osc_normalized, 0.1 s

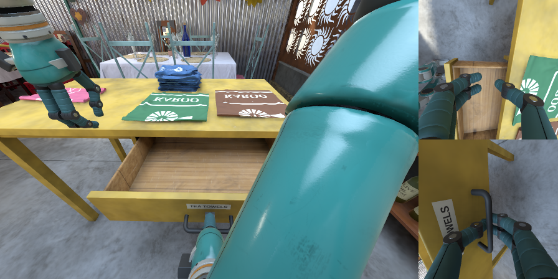R 323 0 687, 67 1 -74, -74 1 -67, 0, tips 0 -5 144, 12 5 145, -12 5 146. L 476 265 899, 17 0 -99, 99 0 17, 22, tips 0 20 145, 12 -19 146, -12 -19 146. Base. Head 0 38. Camera 196 0 1053, 79 0 -62, 0 -100 0

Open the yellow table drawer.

[-0.029, 0.001, -0.001, 0.002, 0.012, -0.004, 1.00, 0.000, 0.000, 0.000, 0.000, 0.000, 0.000, 0.000, 0.000, 0.000, 0.000, 0.000, 0.000, 0.000, 0.000, 0.000, 0.65, 0.000, 0.000, 0.000, 0.000, 0.000, 0.000, 0.000, 0.000, 0.000, 0.000, 0.000, 0.000, 0.000, 0.000]
